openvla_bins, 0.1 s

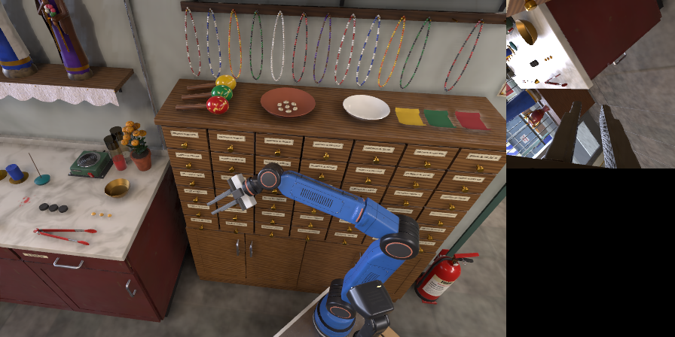R -157 154 1182, -81 46 36, 46 88 -8, 27. Camera 2055, 0 -72 -69

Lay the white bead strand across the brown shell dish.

135 114 120 142 132 125 54
